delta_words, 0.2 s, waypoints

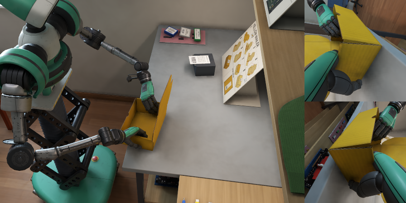R -64 1178 930, 60 79 -12, 25 -5 97, 4, tips 16 39 123, 21 58 124, 4 58 125, -12 60 121, -27 61 109. L 6 1173 1167, 57 79 -22, 30 5 95, 28, tips 15 -36 124, 21 -81 125, 4 -79 125, -13 -76 122, -28 -72 109. Base. Camera 2000, -1 70 72, 100 1 0

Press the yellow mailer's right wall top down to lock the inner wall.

R right 1 down 5 tipleft 2 close 4t502526487i500488495m500494497r500498500l500499500 L left 1 down 7 tipaway 1 cw 1 tipleft 2 close 3t500497500i500500500m500500500r500501500l500499500 B500500500
